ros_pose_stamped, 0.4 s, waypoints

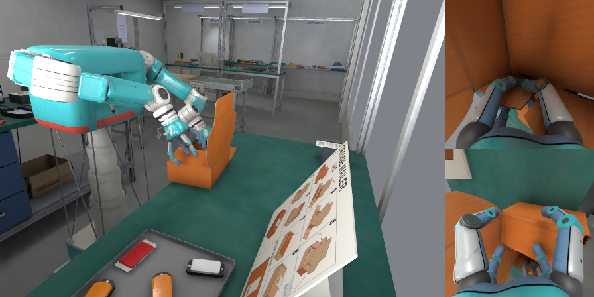R 530 -107 120, 53 13 -83, -67 66 -33, 80, tips 0 -51 123, 52 0 123, 0 43 123, -52 0 123. L 530 135 30, 67 5 -74, -50 -71 -50, 1, tips 0 6 122, 7 0 123, 0 -8 123, -7 0 122. Base. Camera 933 -836 475, -34 86 -37, 92 39 5
right_pose: {position: {x: 0.5297, y: -0.1066, z: 0.1199}, orientation: {x: -0.407, y: 0.867, z: -0.056, w: 0.282}}
right_gripper: {position: 0.0803}
right_thumb: {thumb_x: 0.0000, thumb_y: -0.0512, thumb_z: 0.1232}
right_index: {index_x: 0.0522, index_y: 0.0000, index_z: 0.1232}
right_middle: {middle_x: 0.0000, middle_y: 0.0426, middle_z: 0.1225}
right_ring: {ring_x: -0.0515, ring_y: 0.0000, ring_z: 0.1229}
left_pose: {position: {x: 0.5305, y: 0.1354, z: 0.0300}, orientation: {x: -0.867, y: 0.347, z: -0.322, w: 0.158}}
left_gripper: {position: 0.0010}
left_thumb: {thumb_x: 0.0000, thumb_y: 0.0064, thumb_z: 0.1217}
left_index: {index_x: 0.0067, index_y: 0.0000, index_z: 0.1225}
left_middle: {middle_x: 0.0000, middle_y: -0.0080, middle_z: 0.1226}
left_ring: {ring_x: -0.0073, ring_y: 0.0000, ring_z: 0.1221}
base: {forward: 0.0000, left: 0.0000, turn_left: 0.000}

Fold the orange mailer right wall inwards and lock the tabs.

right_pose: {position: {x: 0.5365, y: -0.1017, z: 0.0812}, orientation: {x: -0.409, y: 0.850, z: -0.105, w: 0.315}}
right_gripper: {position: 0.0688}
right_thumb: {thumb_x: 0.0000, thumb_y: -0.0465, thumb_z: 0.1232}
right_index: {index_x: 0.0442, index_y: 0.0000, index_z: 0.1232}
right_middle: {middle_x: 0.0000, middle_y: 0.0344, middle_z: 0.1234}
right_ring: {ring_x: -0.0434, ring_y: 0.0000, ring_z: 0.1229}
left_pose: {position: {x: 0.5294, y: 0.1367, z: 0.0206}, orientation: {x: -0.868, y: 0.347, z: -0.319, w: 0.157}}
left_gripper: {position: 0.0000}
left_thumb: {thumb_x: 0.0000, thumb_y: -0.0146, thumb_z: 0.1066}
left_index: {index_x: -0.0244, index_y: 0.0010, index_z: 0.0945}
left_middle: {middle_x: 0.0000, middle_y: 0.0238, middle_z: 0.0963}
left_ring: {ring_x: 0.0234, ring_y: 0.0000, ring_z: 0.0957}
base: {forward: -0.0001, left: 0.0000, turn_left: 0.000}
